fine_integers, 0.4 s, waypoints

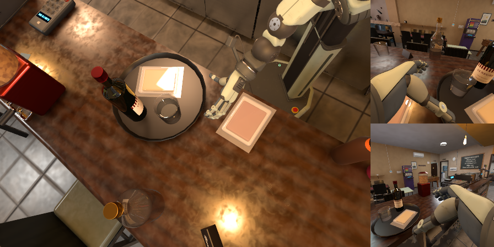R 415 -38 314, 41 74 -52, 91 -30 29, 81, tips 13 -10 103, 18 89 104, 3 90 105, -11 90 102. L 539 374 138, 77 -23 -59, -28 -96 0, 81, tips 13 25 94, 18 -103 95, 3 -104 96, -11 -105 93. Camera 563 659 767, 9 -32 -94, -98 16 -14
41523,-3793,31369,-18868,-16078,-12953,8060,1251,-1033,10330,1776,8897,10428,329,8961,10529,-1056,8988,10219,53882,37358,13778,26668,-3815,13463,8060,1267,2525,9413,1804,-10349,9518,340,-10424,9645,-1085,-10490,9296

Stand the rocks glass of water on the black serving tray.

done
